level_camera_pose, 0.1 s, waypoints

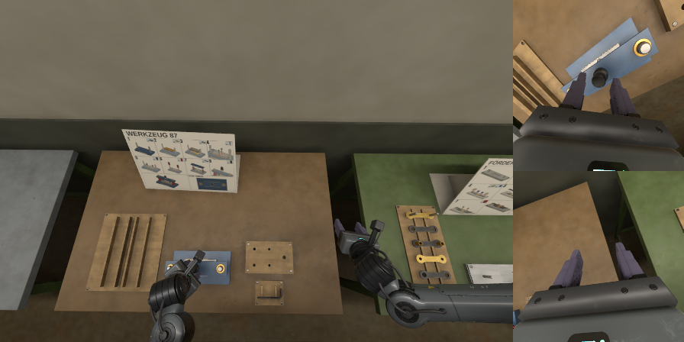R 301 727 87, 10 78 62, 99 0 -16, 58. L -218 787 -50, -4 98 18, 68 16 -72, 43. Base. Head 0 69. Camera 952, 0 93 36, 100 0 0
R575682272510578562599500484058 L446697237496598518568516428043 B500500500 E500500

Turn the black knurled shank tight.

L445696238499600505587503451043
